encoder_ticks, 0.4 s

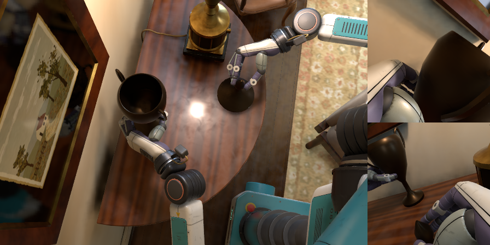R joints 115 137 -131 121 132 -44 -13, 264 -359 927, 16 85 -50, 98 -19 -1, 21, tips 15 26 122, 21 62 123, 4 61 123, -12 57 120, -28 59 108. L joints 41 12 -68 106 -10 -44 129, 489 -221 964, 17 -95 -28, -98 -17 0, 68, tips 14 -7 122, 21 -92 122, 4 -87 123, -12 -86 120, -28 -86 105. Torso joints 401. Camera 343 16 1791, 5 -26 -96, -98 -20 0
3352,3602,558,3429,3550,1551,1901,21,15,26,122,21,62,123,4,61,123,-12,57,120,-28,59,108,2513,2188,1279,3255,1938,1544,3520,68,14,-7,122,21,-92,122,4,-87,123,-12,-86,120,-28,-86,105,401

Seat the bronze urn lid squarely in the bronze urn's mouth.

3351,3604,560,3430,3551,1548,1900,6,16,38,119,20,56,121,4,58,122,-12,57,120,-28,60,108,2512,2186,1279,3258,1936,1540,3520,53,18,-17,122,21,-83,123,4,-86,123,-12,-85,120,-28,-86,105,401
